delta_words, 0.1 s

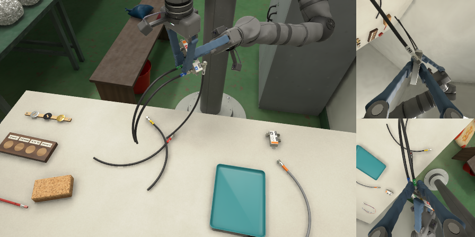R -2 474 570, 4 100 3, -65 0 76, 10. L 23 472 608, -76 -13 -63, 50 -74 -45, 16. Camera 753, -3 78 62, 100 4 0

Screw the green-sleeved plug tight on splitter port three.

R left 1 tipaway 0 close 3 L up 1 near 1 tipnear 2 tipright 2 close 16
